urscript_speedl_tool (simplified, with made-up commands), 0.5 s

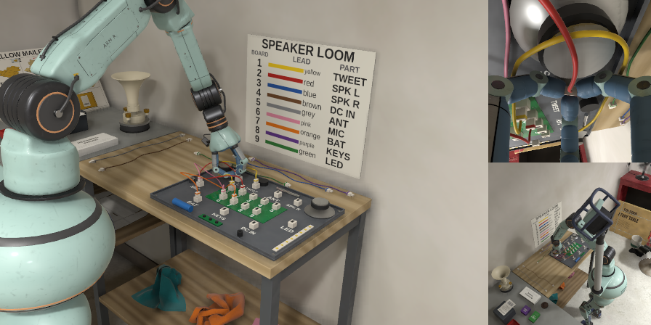R -8 579 1267, 37 92 -14, 91 -32 27, 8, tips 0 -12 132, 12 8 132, -8 5 131. Base. Camera 603, 1 39 92, 100 -2 0

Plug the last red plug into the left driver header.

speedl(in_tool([0.000, -0.003, -0.018, 0.51, 0.43, -0.07]), a=5)
rq_move(255)
set_thumb([0.000, 0.003, -0.002])
set_index([-0.003, -0.003, -0.002])
set_middle([0.004, -0.001, -0.002])
set_base([0.000, 0.000, 0.000])
